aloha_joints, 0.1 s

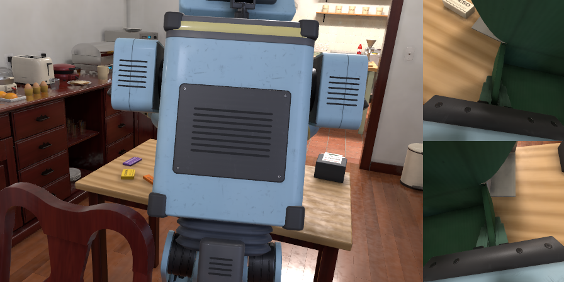R joints 98 27 -123 120 21 -78 117, 434 -115 66, 62 -1 -78, 0 -100 1, 9. L joints 94 28 -119 120 20 -79 112, 435 110 66, 62 0 -78, -1 -100 -1, 9. Torso joints 460. Base. Camera -911 -14 619, 95 7 -32, 9 -99 5
[1.646, 0.496, -2.072, 2.086, 0.345, -1.384, 1.955, 0.08, 1.714, 0.465, -2.155, 2.092, 0.364, -1.365, 2.034, 0.08, 0.460, 0.000, 0.000, 0.000]

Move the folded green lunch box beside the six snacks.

[1.648, 0.494, -2.071, 2.084, 0.354, -1.382, 1.950, 0.00, 1.714, 0.463, -2.157, 2.092, 0.359, -1.368, 2.035, 0.00, 0.460, 0.006, 0.029, -0.039]
